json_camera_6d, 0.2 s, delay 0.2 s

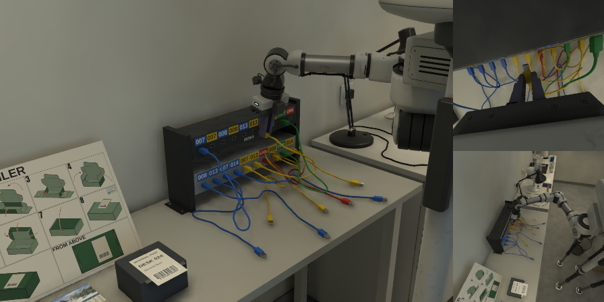R 117 -58 1459, -10 85 52, 75 -28 60, 13. Camera 1457, -3 -93 -38
{"arm": {"position": [0.117, -0.058, 1.459], "rotation": [-0.650, -0.451, 0.611, 0.753, -0.276, 0.598], "gripper": 0.013}}

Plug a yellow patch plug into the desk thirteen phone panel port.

{"arm": {"position": [0.113, -0.060, 1.463], "rotation": [-0.649, -0.453, 0.611, 0.754, -0.276, 0.597], "gripper": 0.000}}
